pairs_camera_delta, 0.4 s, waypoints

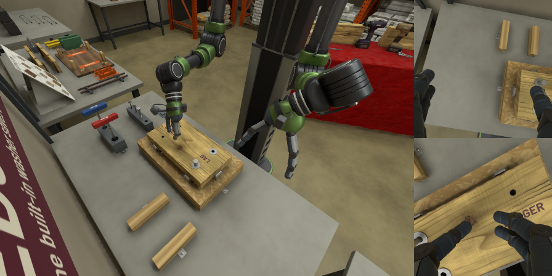R -138 -22 763, -15 72 68, -40 -67 63, 30, tips 0 -24 146, 12 23 146, -12 23 147. L 152 49 494, -32 86 40, -77 -48 43, 126, tips 0 75 145, 12 -73 147, -12 -74 147. Base. Camera 1525, 2 -68 -73

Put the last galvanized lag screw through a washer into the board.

R: position x=-114 y=-94 z=+87 rotation rx=+0.5 ry=-1.4 rz=-1.0 grip=-1 thumb thumb_x=+0 thumb_y=-1 thumb_z=-1 index index_x=+0 index_y=+0 index_z=+0 middle middle_x=+0 middle_y=+0 middle_z=+0 | L: position x=+0 y=+0 z=+0 thumb thumb_x=+0 thumb_y=+0 thumb_z=+0 index index_x=+0 index_y=+0 index_z=-1 middle middle_x=+0 middle_y=+0 middle_z=+0 | base forward=+0 left=+0 turn_left=+0.0
